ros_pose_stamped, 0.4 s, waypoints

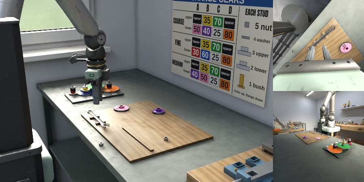R 176 -352 103, 0 0 -100, 77 -64 0, 27. Base. Camera -875 54 506, 84 -45 -32, -48 -88 -1
pose: {position: {x: 0.1759, y: -0.3519, z: 0.1027}, orientation: {x: -0.904, y: -0.427, z: 0.000, w: 0.001}}
gripper: {position: 0.0273}
base: {forward: 0.0000, left: 0.0000, turn_left: 0.000}

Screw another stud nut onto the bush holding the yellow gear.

pose: {position: {x: 0.0413, y: -0.3031, z: 0.0771}, orientation: {x: -0.804, y: -0.595, z: 0.001, w: 0.001}}
